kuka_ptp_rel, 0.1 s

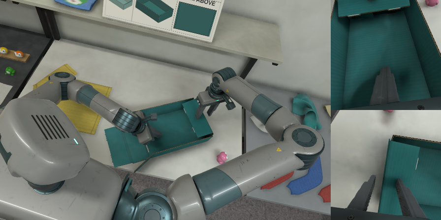R joints 112 53 -121 106 -81 74 11, 579 -346 848, 0 1 -100, -60 80 1, 50. L joints 62 6 -85 124 -144 87 56, 444 -181 780, 35 -47 -81, -80 -60 0, 0. Torso joints 590. Base. Camera -39 -209 1745, 54 3 -84, 28 -95 14

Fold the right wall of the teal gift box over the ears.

R: PTP_REL {A1 0.18, A2 -0.05, A3 -0.74, A4 0.21, A5 -0.10, A6 -0.63, A7 0.12}
R: GRIP(49.6)
L: PTP_REL {A1 0.04, A2 -0.02, A3 0.03, A4 0.06, A5 0.03, A6 0.08, A7 0.03}
